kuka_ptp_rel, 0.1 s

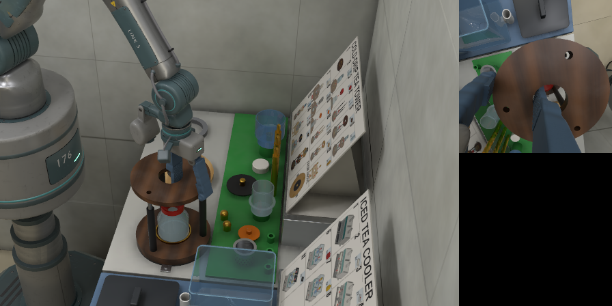R joints 7 32 114 0 33 -84, 521 -58 197, 1 0 -100, -98 22 -1, 67. Torso joints 238. Base. Camera 1070 -1076 1213, -30 72 -63, 92 40 2

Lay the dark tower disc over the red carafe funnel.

PTP_REL {A1 0.01, A2 0.27, A3 0.14, A4 0.00, A5 -0.41, A6 0.00}
GRIP(57.2)
